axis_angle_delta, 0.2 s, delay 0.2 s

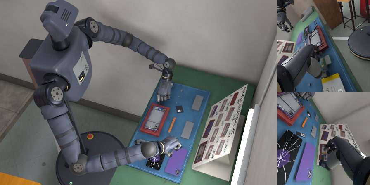R 622 -160 106, 43 5 -90, 32 92 21, 8, tips 17 31 106, 18 63 108, 7 44 74, -9 40 66, -21 39 59. L 471 207 17, -1 -1 -100, 6 100 -1, 23, tips 17 -21 106, 16 -73 108, 6 -43 74, -10 -40 66, -21 -39 59. Camera 719 -955 1548, -20 60 -78, 96 26 -5

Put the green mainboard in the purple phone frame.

right position: 0.0 0.0 0.0; gripper: 0.7; thumb: 0.0 0.0 0.0; index: -0.1 0.0 0.0; middle: -0.1 -0.1 0.0; ring: 0.0 0.0 0.0; little: 0.0 0.0 0.0
left position: 0.0 0.0 -0.8; rotation: 0.73 -0.53 -0.43 0.1; gripper: 2.2; thumb: 0.0 -0.2 0.0; index: 0.0 0.2 0.0; middle: 0.0 0.0 0.0; ring: 0.0 0.0 -0.1; little: 0.0 0.0 0.0
